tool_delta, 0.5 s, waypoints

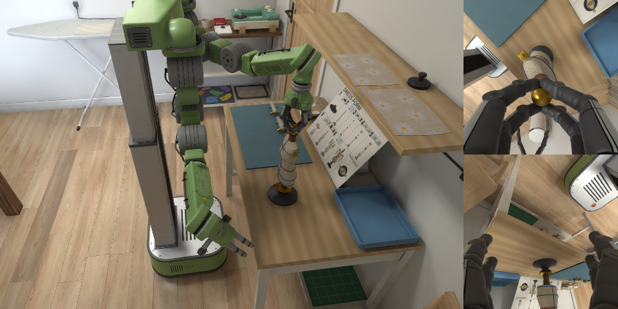R 1 928 628, 30 86 42, -75 -6 66, 126, tips 18 -74 147, 18 74 147, -18 74 147, -18 -74 147. L 224 684 915, 0 100 0, 84 0 -54, 0, tips 20 6 145, 18 -9 145, -18 -5 144, -18 8 144. Base. Camera 1049, 0 67 75, 100 -1 0

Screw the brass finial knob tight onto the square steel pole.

R500500500i500500500m500500500r500500500 L500500501499500588501t498490496i500515492m500514493r500486493 B500500500
